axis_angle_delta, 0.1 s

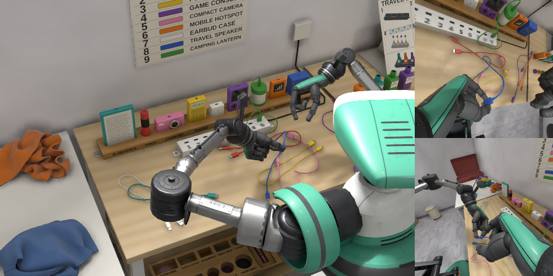R 477 -66 229, -61 42 -67, 57 82 -1, 11, tips 15 29 124, 15 65 125, 6 43 74, -10 40 66, -21 40 59. L 463 12 141, -42 -83 -36, -64 -1 77, 4, tips 15 -33 124, 16 -59 126, 7 -45 63, -10 -42 56, -22 -42 50. Base. Camera -589 734 1324, 67 -31 -67, -41 -91 1

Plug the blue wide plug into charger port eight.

right position: 0.0 0.5 -0.9; rotation: 0.35 -0.87 -0.35 0.1; thumb: 0.0 0.0 0.0; index: 0.0 0.1 0.0; middle: 0.1 0.0 0.0; ring: 0.0 0.0 0.0; little: 0.0 0.0 0.0
left position: 0.6 -1.5 1.1; rotation: -0.91 0.16 -0.39 13.6; gripper: 0.0; thumb: 0.1 -1.2 -0.4; index: 0.2 1.1 -0.4; middle: 0.0 0.0 0.0; ring: 0.0 0.0 0.0; little: 0.0 0.0 0.0
base: 0.0 0.0 0.0
